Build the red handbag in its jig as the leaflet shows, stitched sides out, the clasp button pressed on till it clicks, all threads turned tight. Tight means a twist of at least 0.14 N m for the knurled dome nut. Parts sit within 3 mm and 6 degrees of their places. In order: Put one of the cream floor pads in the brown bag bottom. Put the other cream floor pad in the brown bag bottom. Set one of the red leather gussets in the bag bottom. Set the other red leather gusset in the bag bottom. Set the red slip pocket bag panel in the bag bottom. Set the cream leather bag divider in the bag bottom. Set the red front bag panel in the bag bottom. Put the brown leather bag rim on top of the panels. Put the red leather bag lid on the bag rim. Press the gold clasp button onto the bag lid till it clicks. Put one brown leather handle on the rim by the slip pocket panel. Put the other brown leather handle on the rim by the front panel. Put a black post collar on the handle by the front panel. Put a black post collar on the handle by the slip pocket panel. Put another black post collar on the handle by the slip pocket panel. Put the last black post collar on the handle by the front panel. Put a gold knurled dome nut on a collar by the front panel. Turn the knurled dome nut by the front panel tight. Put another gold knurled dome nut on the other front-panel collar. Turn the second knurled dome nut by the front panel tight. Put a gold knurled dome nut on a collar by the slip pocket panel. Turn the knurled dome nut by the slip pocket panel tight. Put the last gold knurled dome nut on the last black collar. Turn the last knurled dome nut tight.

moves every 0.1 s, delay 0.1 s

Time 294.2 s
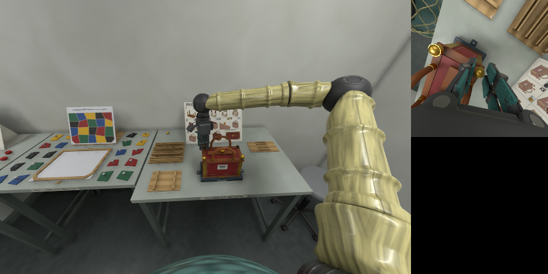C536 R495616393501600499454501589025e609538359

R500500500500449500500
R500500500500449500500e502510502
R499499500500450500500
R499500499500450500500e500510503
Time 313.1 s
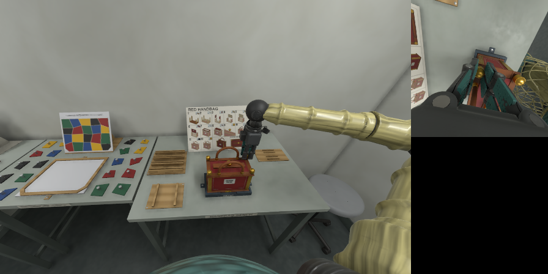C536 R549615373501600500494500400017e657557321

hold
hold
R499500499500479500510
R499500499500457500508e502504499
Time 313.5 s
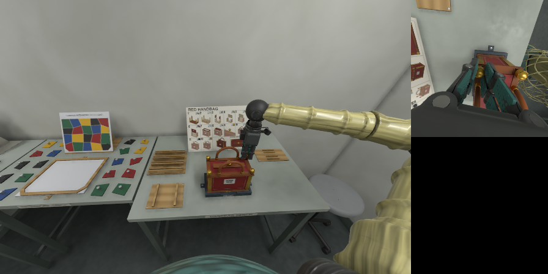C536 R549615373501600500490500401017e657557321

R499500500500449500500
R500500500500449500500
R499499500500449500500e501503500
R499499499500449500500
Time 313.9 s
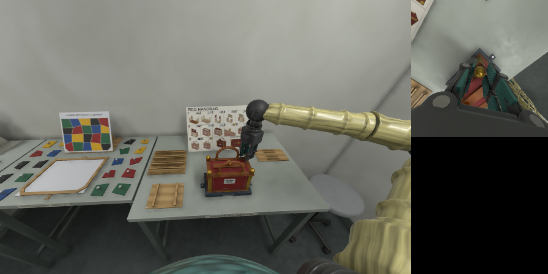C536 R549615373501600500568500427025e657558321

R499500500500450500500
R500500500499450500500
R500500500499449500500e500503501
R499500500500449500500
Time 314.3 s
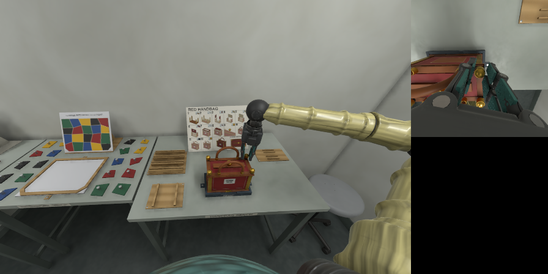C536 R549615373500600500599500485025e657558321

R499500499500449500500
R499499499500449500500e501502500
R499499500500450500500
R500500500500450500500
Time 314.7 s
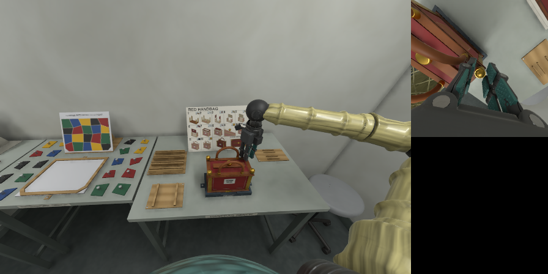C536 R549615373500600499581500558025e657559322

R500500500500449500500e501503500
R499500499500449500500
R499500499500449500500
R499499500500449500500
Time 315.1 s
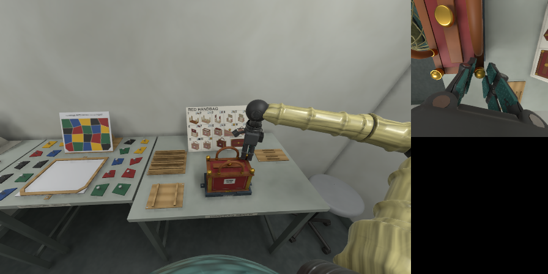C536 R549615373501600499509501600025e657560322

R500499500500449500500e499502501
R500499500500449500500
R500500500500450500500
R499500500500450500500e500503501
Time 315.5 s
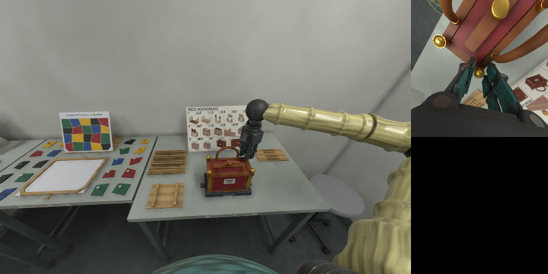C536 R549615373501600499437501578025e657560322

R499500499500449500500
R500500499500449500500
R500499500500449500500
R499499500500449500500e501503500
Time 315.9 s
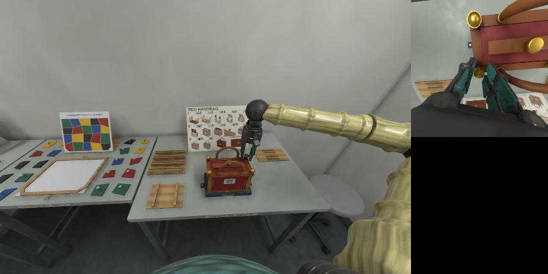C536 R549615373501600500402501521025e657561322

R499500500500449500500
R500500499500450500500
R500499499500450500500e500503500
R499499499500462500500
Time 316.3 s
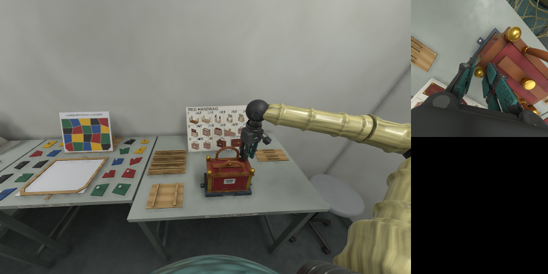C536 R549615373501600500420501440025e657562322

R499500500500483500500
hold
hold
R499500500500504500475
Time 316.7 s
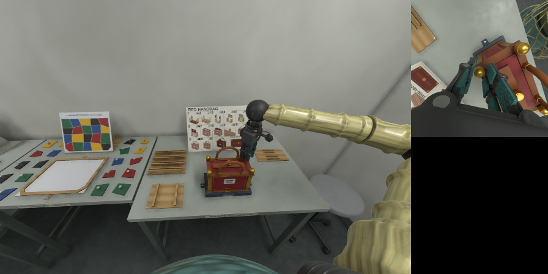C536 R549615373501600500430501428025e657562322

R499500500500521500500
R499500499500540500500
R499500499500550499500
R499500499500552499500e499501502
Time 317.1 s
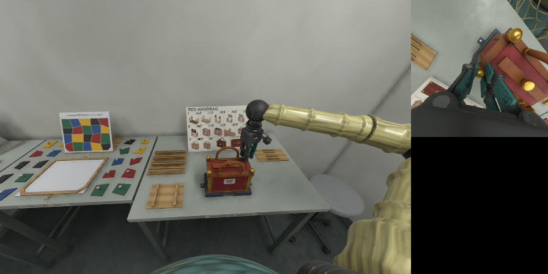C536 R549615373501600500408501462017e657561322

R499500499500551500500
R499500499500551500500
R499500499501551500500
R499500499501551500500
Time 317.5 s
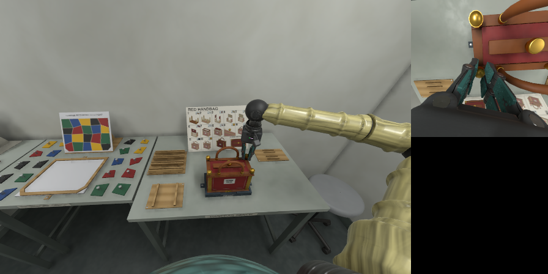C536 R549615373502600499407502538017e657561322

R499500499500551500500e500500500
R499500499500551500500
R499500499500551500500
R499500499500551500500e500500500
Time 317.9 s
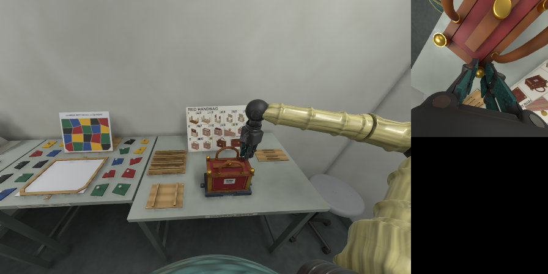C536 R549615373501600499469501595017e657560322

R499500499500551500500
R499500499500551500500
R499500499501552500500e499501500
R498500499501552500500
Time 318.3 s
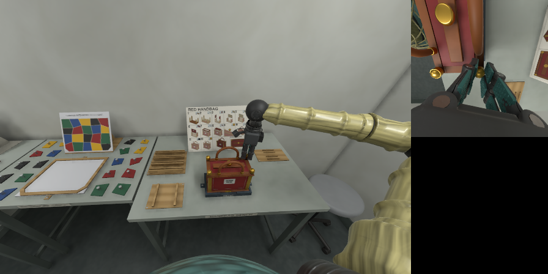C536 R549615373501600499535500594017e657559322

R499500499500551500500
R499500500500551500500
R499500500500551500500e500500500
R499499500501551500500
